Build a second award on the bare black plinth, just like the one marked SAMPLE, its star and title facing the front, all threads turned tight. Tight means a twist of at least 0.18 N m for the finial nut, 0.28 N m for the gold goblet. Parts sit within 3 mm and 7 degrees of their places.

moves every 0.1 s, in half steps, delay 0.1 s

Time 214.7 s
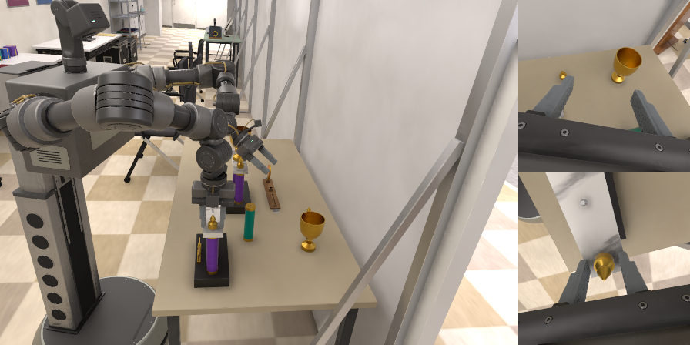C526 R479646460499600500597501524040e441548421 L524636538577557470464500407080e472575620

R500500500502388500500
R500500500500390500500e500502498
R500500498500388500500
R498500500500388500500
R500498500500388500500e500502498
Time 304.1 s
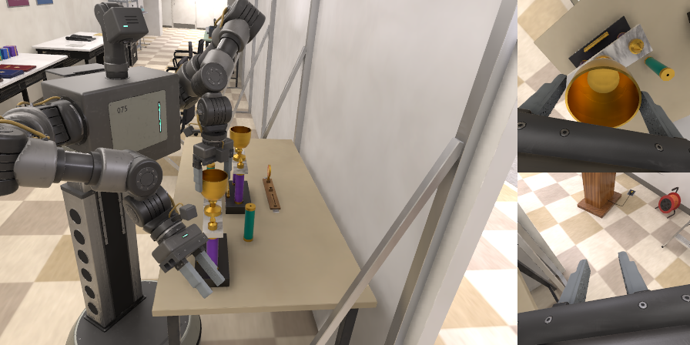C526 R488630385569557455459478411040e403560374 L478624479500600500557500582102e493517529

L500500500500388498500
L498500500500384500500e512510501
L498500500498384500500
L500500500498384500500
L500500500500382500500
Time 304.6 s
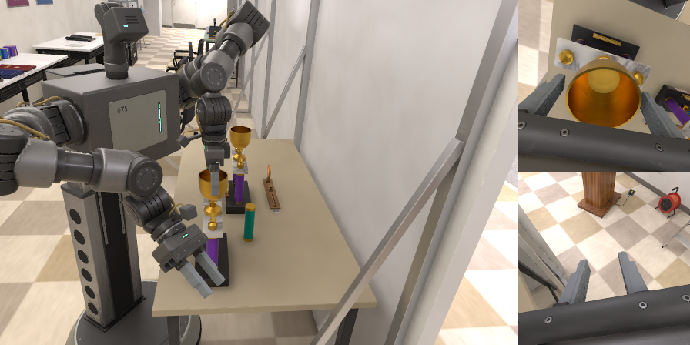C526 R488630385569557455459478411040e403560374 L477624479500600500462500593102e496520530

L500500500500382500500e512512499
L500500500500384500500
L500500500500382500500
L500500500500382500500e512512501
L500500500500382498500
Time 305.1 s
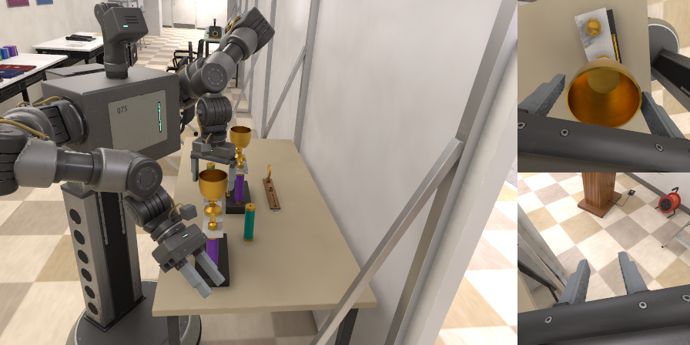C526 R488630385569557455459478411040e403560374 L477624478500600500401500515102e500524530

L500500502500384498500
L498500500500384500500
L500500500500382500500e510510501
L500500500500382500500
L500500500500384500500
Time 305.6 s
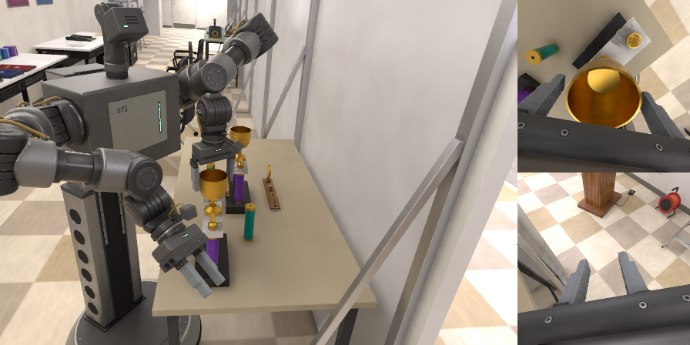C526 R488630385569557455459478411040e403560374 L477624478500600501436500424102e503527529

L500500500500384500500
L500500502500384498500e508510499
L500500502500384498500
L498500500500384500500
L500500500500382500500e510512499
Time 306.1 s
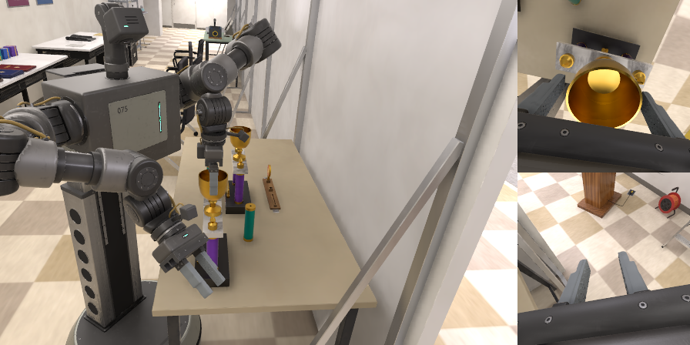C526 R488630385569557455459478411040e403560374 L477624478500600500541500409102e506531529

L500500500500382500500
L500498500500382500500
L498500500500382500500e508512499
L500500502500384500500
L500500500500384500500
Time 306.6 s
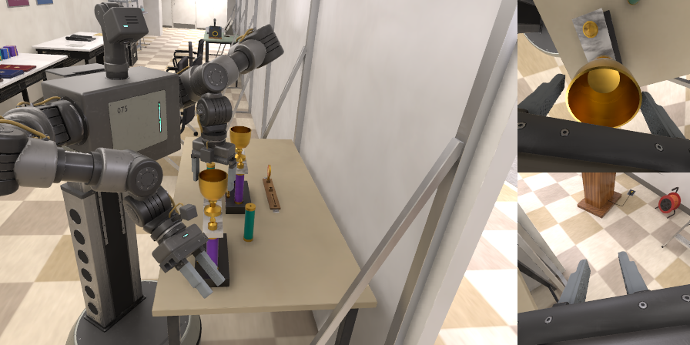C526 R488630385569557455459478411040e403560374 L477624479500600500599500488102e508534529

L500500500500390500500
L500500500500428500500
L500500502500470500500
hold
hold
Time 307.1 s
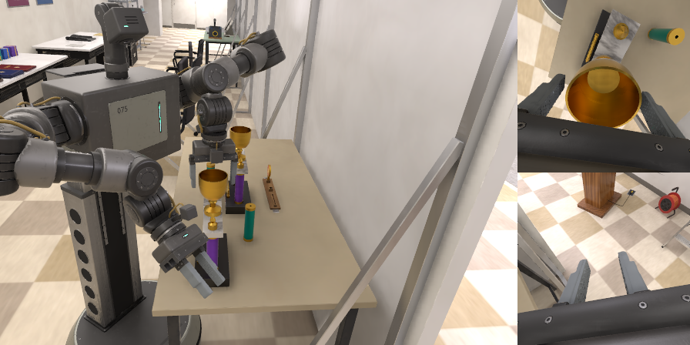C526 R488630385569557455459478411040e403560374 L477624479500600500595500530102e509536528

L500500500
L500500500500502500460
L500500500500500500460
L500500500500500500460
L500500500500500500460
L500500500500500500490
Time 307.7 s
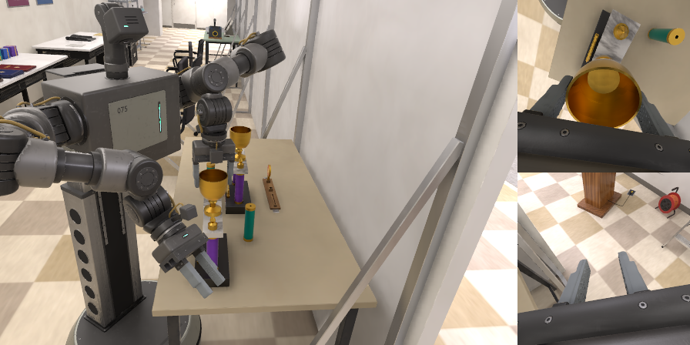C526 R488630385569557455459478411040e403560374 L477624479500600500595500530083e509536528

L500500500500500500490
L500500500500524500490e494490501
L500500500500568500500
L500500500500604500500
L500500500500616500500
L500500500500620500500e488482501
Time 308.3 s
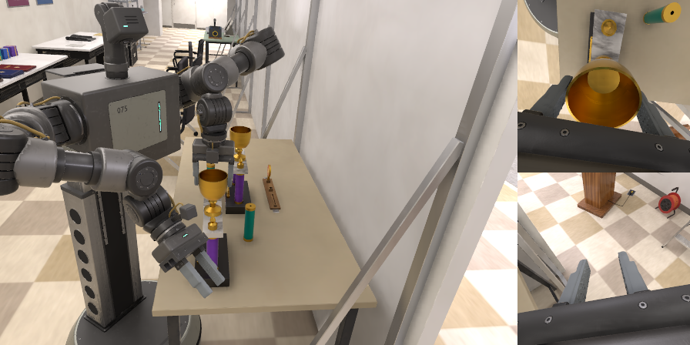C526 R488630385569557455459478411040e403560374 L477624479500600500598500480083e508534529

L500500500500618500500
L500500500500618500500
L500500500500618500500
L500500500500618500500e488484501
L498500500500618500500
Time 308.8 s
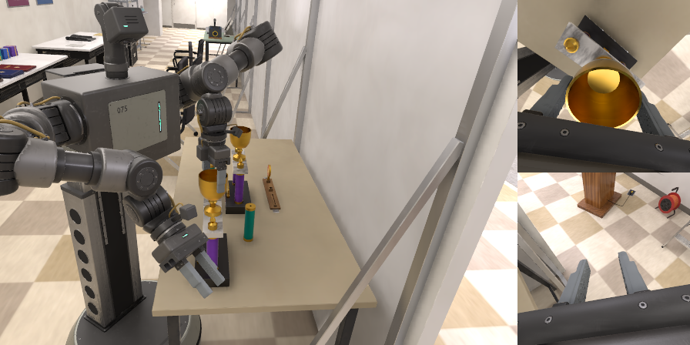C526 R488630385569557455459478411040e403560374 L478624479500600500533500406083e505530529

L498500500500618500500
L498500500500618500500e488486501
L498500500500618500500
L498500500500618500500
L500500502500618500500e488486499
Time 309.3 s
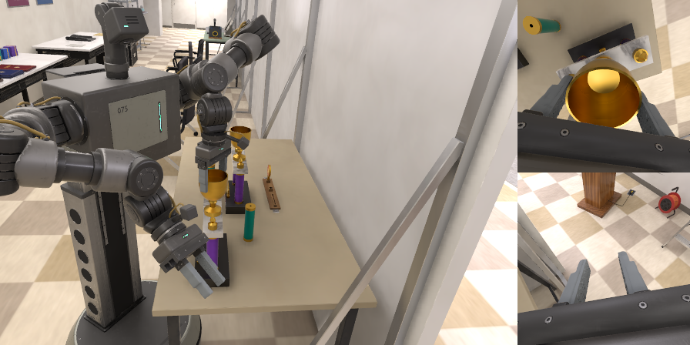C526 R488630385569557455459478411040e403560374 L477624478500600500429500430083e503527530

L500500502500618500500
L500500502502618500500
L500500502502618500500
L500500502500618500500e482484500
L500500502500618500500
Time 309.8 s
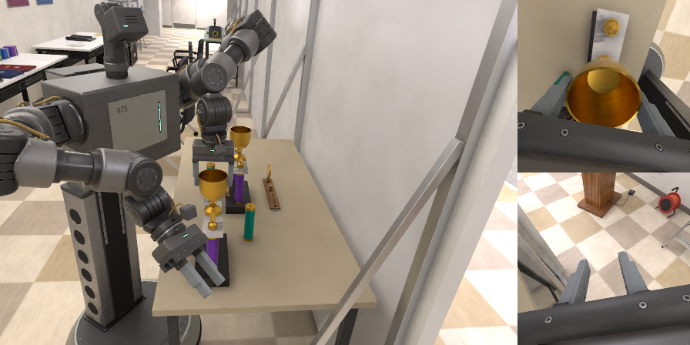C526 R488630384569557455459478411040e403560374 L477624478500600500401500515083e500523530

L500500502500618500500
L500500502500618500500
L500500502500618500500e484486498
L500500502500618500500
L500500502500618500500
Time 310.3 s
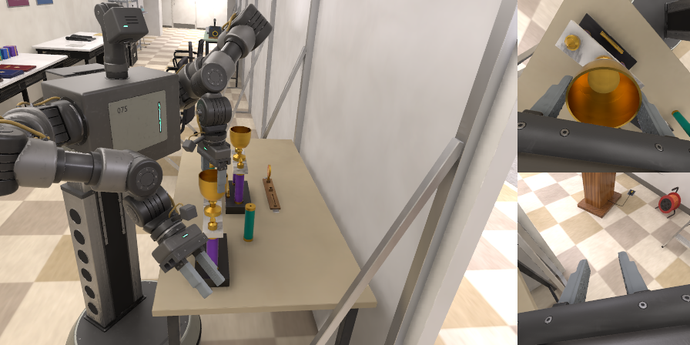C526 R488630385569557455459478411040e403560374 L477624478500600500472500596083e496520530

L500500502500618500500
L500500500500618500500e482486498
L500500500500618500500
L500500500500592500500
L500500500500550500500
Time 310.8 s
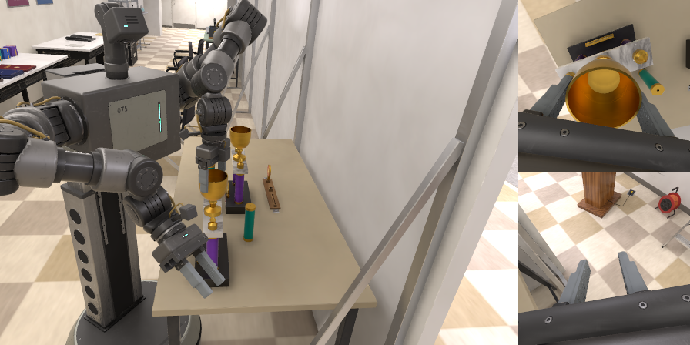C526 R488630385569557455459478411040e403560374 L477624479500600500559500581083e493517529

hold
hold
hold
L500500500500496500519
L500500500500486500500
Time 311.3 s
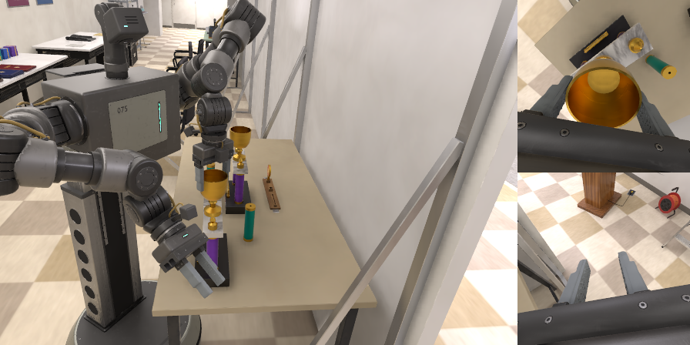C526 R488630385569557455459478411040e403560374 L477624479500600500568500573083e492517529

L500500500500448500500
L500500500500410500500e508506499
L500500502500388500500
L500500502500384500500
L500500500500382500500
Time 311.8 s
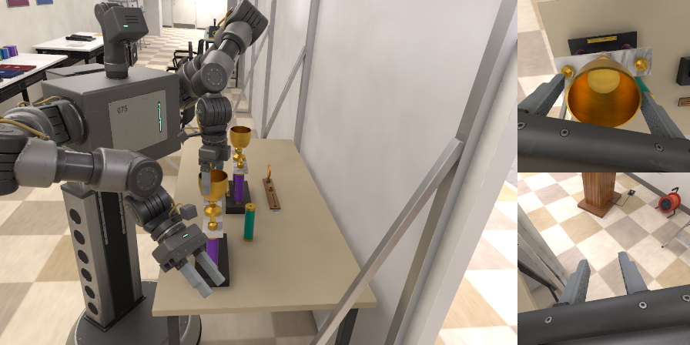C526 R488630385569557455459478411040e403560374 L477624479500600500492500600102e495519530

L500500500500382500500e510510501
L500500500500382500500
L500498500500384498500
L500498500500382498500
L500500500500384500500
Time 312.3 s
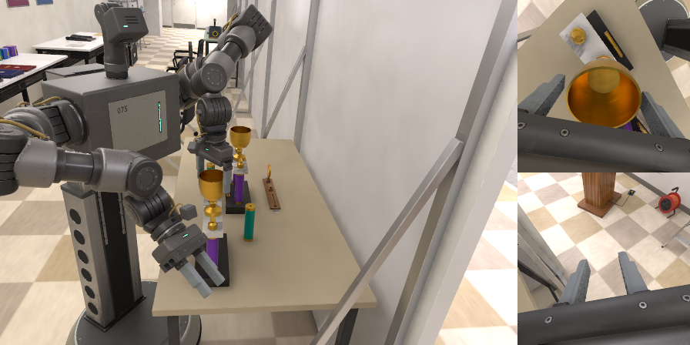C526 R488630385569557455459478411040e403560374 L477624478501600500416500553102e498522529

L500502500500384500500e512512501
L500500500500382500500
L500500502500382500500
L498500500500382500500e512512501
L500500500500384498500
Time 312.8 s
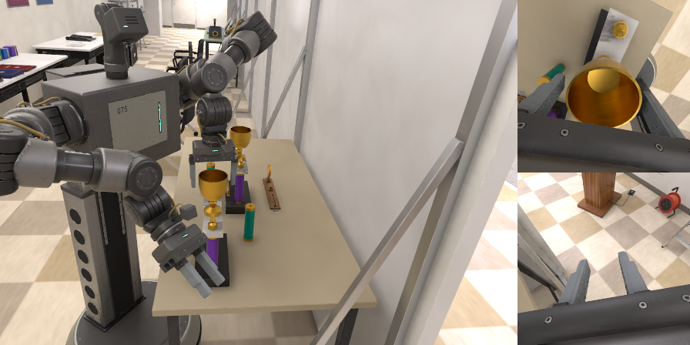C526 R488630385569557455459478411040e403560374 L477624479500600500410500456102e502526530

L500500500500384498500
L500500500500382500500
L500500502500382500500e510510501
L500500502500382500500
L500500502500382498500
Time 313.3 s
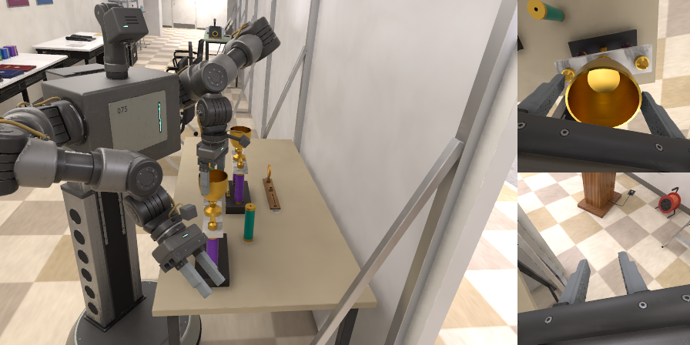C526 R488630385569557455459478411040e403560374 L478624479500600500492500400102e504529529

L498500500500384500500
L500500500500384500500e508510499
L500500500500382500500
L500500500500382498500
L498500500500384500500
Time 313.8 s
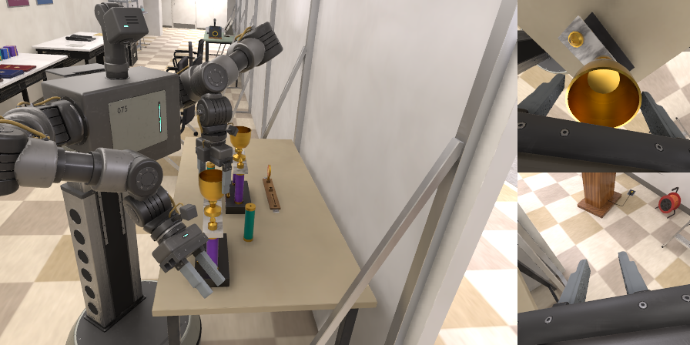C526 R488630385569557455459478411040e403560374 L477624479500600500581500441102e507533529

L500500500500384500500e508512499
L500500500500384500500
L500500500500390500500
L500500500500430500500
L500500502500470500500
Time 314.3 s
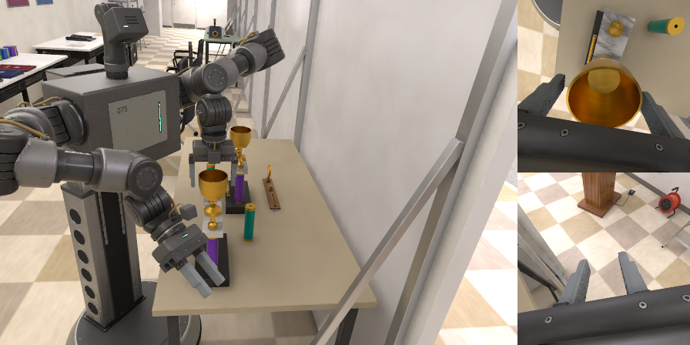C526 R488630385569557455459478411040e403560374 L477624478500600501596500528102e509536528

hold
L500500500
hold
L500500500500502500460
L500500500500500500460
L500500500500500500460
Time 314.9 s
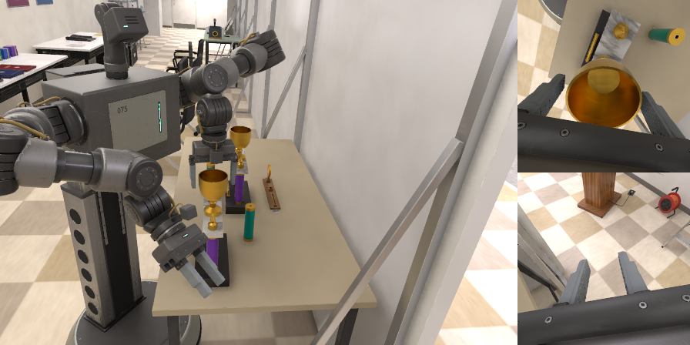C526 R488630385569557455459478411040e403560374 L477624479500600501595500530096e509536528

L500498500500500500460
L500498502500500500490
L500498502500500500490
L500500502500526500490e494490503
L500500502500570500500
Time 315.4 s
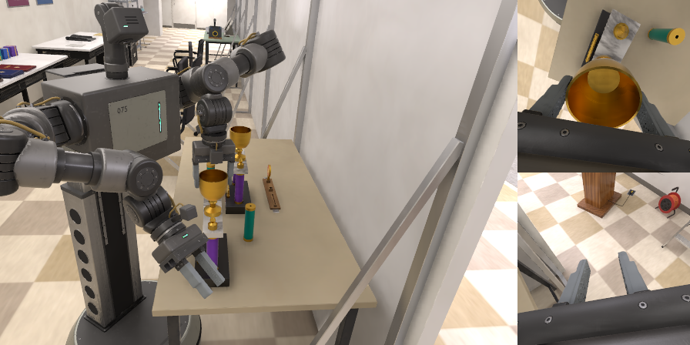C526 R488630384569557455459478411040e403560374 L477624478500600501597500525084e509536528

L500500500500604500500
L500500500500616500500
L500500502500616500500e492484503
L500500502500618500500
L500500502500618500500
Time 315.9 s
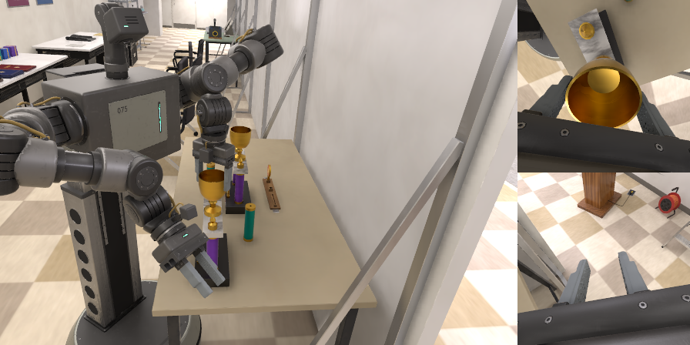C526 R488630384569557455459478411040e403560374 L477624478500600500576500435084e507532529

L500500502500618500500e490484503
L500500502500618500500
L500500500500618500500
L500500500500618500500e488486501
L500500500500618500500
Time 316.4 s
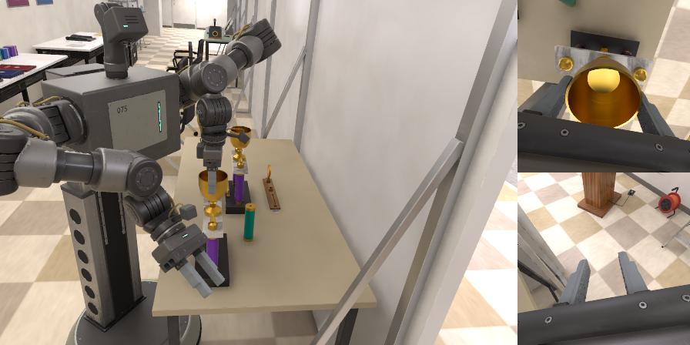C526 R488630385569557455459478411040e403560374 L477624478500600500483500401084e505529529

L500500500502618500500
L500500500502618500500
L500500500500618500500e486482500
L500500500500618500500
L500500500500620500500
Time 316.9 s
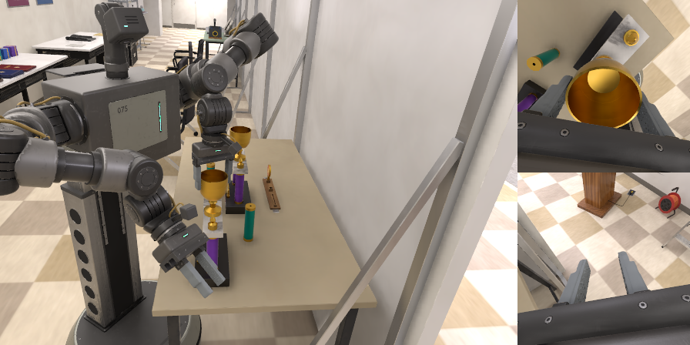C526 R488630385569557455459478411040e403560374 L477624479500600500407500464084e502525529

L500500500500618500500
L500500500500618500500e484484500
L500500500500618500500
L500500500500618500500
L500500500500618500500
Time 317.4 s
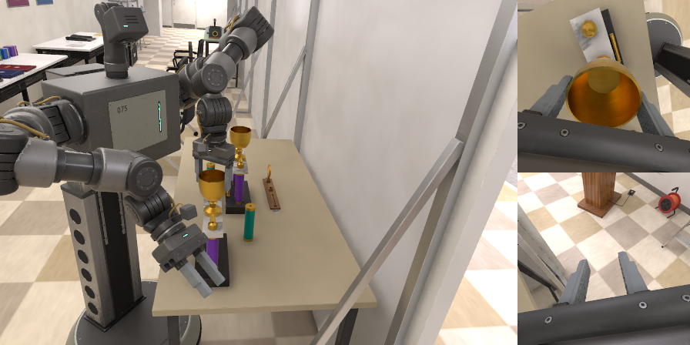C526 R488630385569557455459478411040e403560374 L477624479500600500422500562084e499522529

L500500500500618500500e482486500
L500500500500618500500
L500500500500618500500
L500500500500618500500
L500500500500618500500e481484496
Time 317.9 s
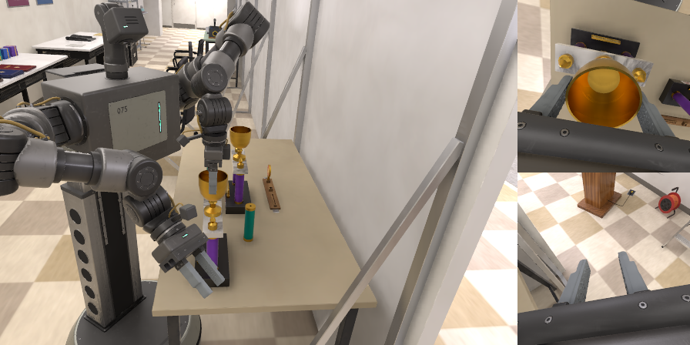C526 R488630385569557455459478411040e403560374 L477624478500600500513500599084e495519529

L500500500500616500500
L500500500500594500500
L500498500500550500500
hold
hold
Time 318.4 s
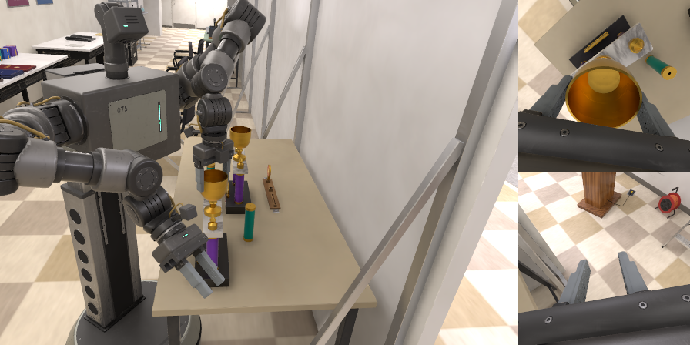C526 R488630385569557455459478411040e403560374 L477624478500600500569500573084e492517529

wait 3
L498498500
hold
hold
L498498500500496500518
L498498500500486500500
L498498500500448500500
L500500502500410500500
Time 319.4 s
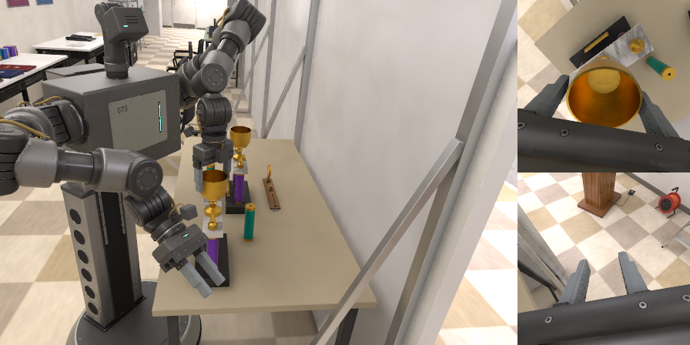C526 R488630385569557455459478411040e403560374 L477624478500600500563500577102e493517529

L502500502500388500500e510510501
L502500502500384500500
L500500500500384498500
L498500500500382500500
L500500500500382500500
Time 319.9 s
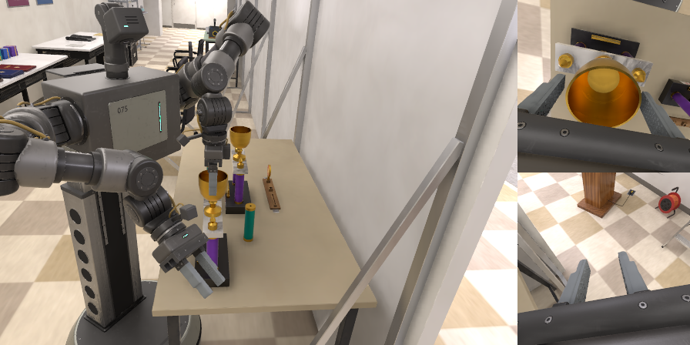C526 R488630385569557455459478411040e403560374 L477624479500600500472500596102e497521529

L500500500500382500500e510510501
L500500500500382500500
L498500500500382500500
L500500500500384500500
L500500500500384498500e510510499
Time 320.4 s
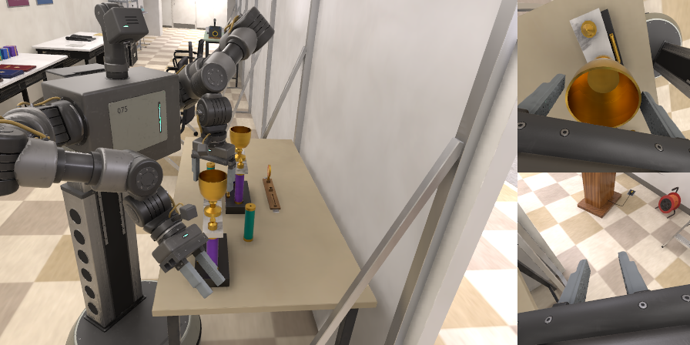C526 R488630385569557455459478411040e403560374 L477624478500600500403500525102e500524530

L500500502500384498500
L500500502500382500500
L500500500500382500500e512512501
L500500500500382500500
L500500500500384500500
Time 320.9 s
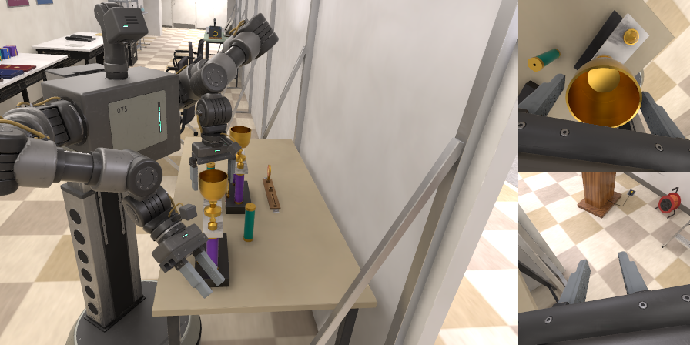C526 R488630385569557455459478411040e403560374 L477624479500600500428500430102e503527529

L500500500500384500500e510510499
L500500500500384500500
L500500500500382498500
L500500502500382500500
L498500502500384500500e508512499
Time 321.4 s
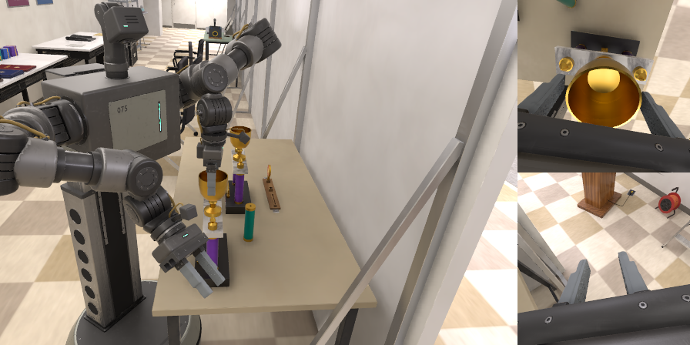C526 R488630385569557455459478411040e403560374 L477624478500600500522500403102e506531529

L500500500500384500500
L500500500500382500500
L500500500500382500500e508512497
L500500500500382500500
L500498500500384500500
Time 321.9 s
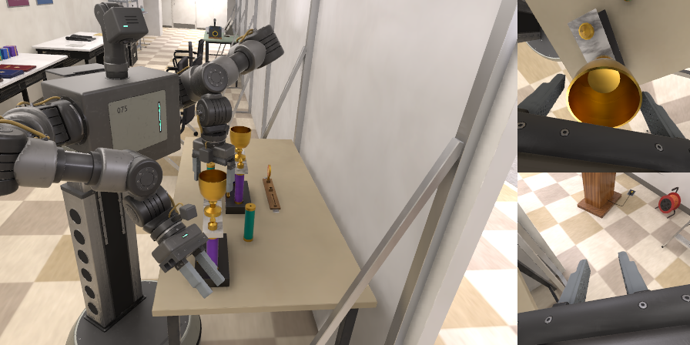C526 R488630385569557455459478411040e403560374 L477624479500600500595500468102e508534528

L500500502500390500500
L500500500500428500500e502506500
L500500500
L498500500500496500500
L498500502500500500500
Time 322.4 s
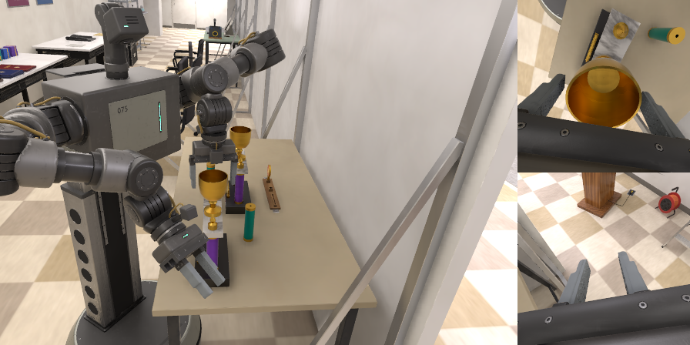C526 R488630385569557455459478411040e403560374 L477624478500600500595500530102e509536528

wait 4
L500500500
hold
hold
L500502500500500500460
L500500500500500500460
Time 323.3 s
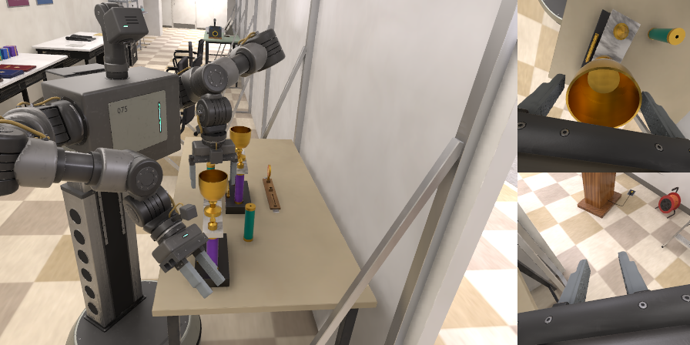C526 R488630385569557455459478411040e403560374 L477624479500600500595500530102e509536528

L500500500500500500460
L500500500500500500460
L500500500500500500490
L500500500500500500490
L500500500500524500490
L500500500500566500500
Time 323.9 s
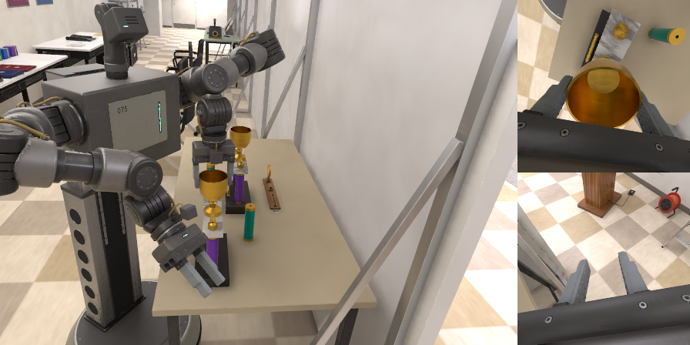C526 R488630385569557455459478411040e403560374 L477624479500600500596500529083e509536528

L500500500500600500500
L500500500500614500500e490484501
L498500500500616500500
L498500500500616500500
L498500500500616500500e490486501
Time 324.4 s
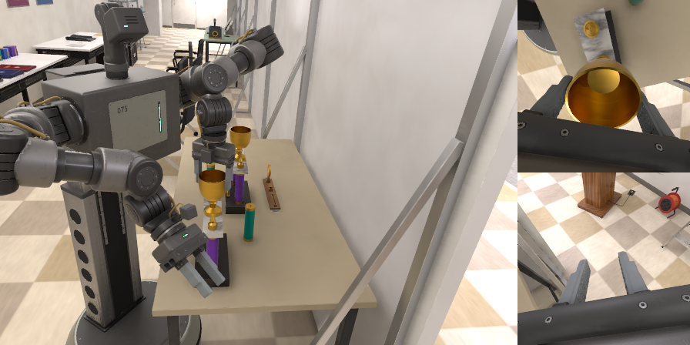C526 R488630385569557455459478411040e403560374 L477624479500600500583500444083e507533529

L498500500500614500500
L498500500500614500500
L498500500502616500500e490486501
L498500500502616500500
L498500502502616500500
